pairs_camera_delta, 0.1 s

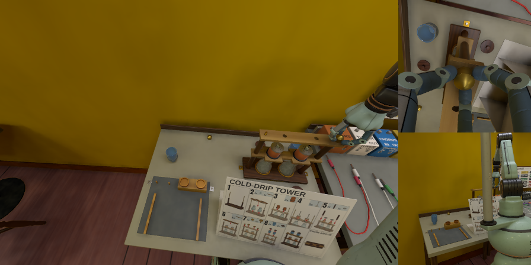R 502 18 581, -1 61 79, -41 72 -56, 23, tips 0 -20 146, 16 10 146, -16 10 147. Base. Head 6 52. Camera 1516, 0 -62 -79

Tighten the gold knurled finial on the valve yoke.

position x=+0 y=+0 z=+1 rotation rx=+0.0 ry=-0.1 rz=-0.2 grip=+9 thumb thumb_x=+0 thumb_y=-5 thumb_z=+0 index index_x=+5 index_y=+3 index_z=+0 middle middle_x=-6 middle_y=+3 middle_z=+0
